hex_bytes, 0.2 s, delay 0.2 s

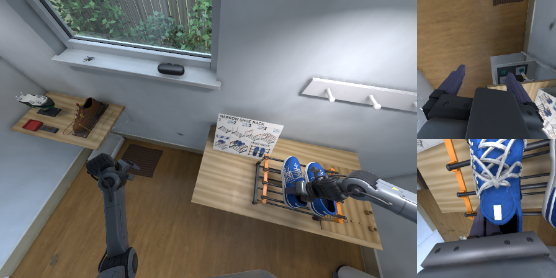R 399 725 78, -23 97 5, 95 23 -22, 8. L -407 721 151, 0 100 0, 52 0 85, 94. Base. Camera 1791, 0 89 45, 100 0 0

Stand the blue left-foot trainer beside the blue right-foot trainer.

808807835800800800FFF800800800800800800000800800800
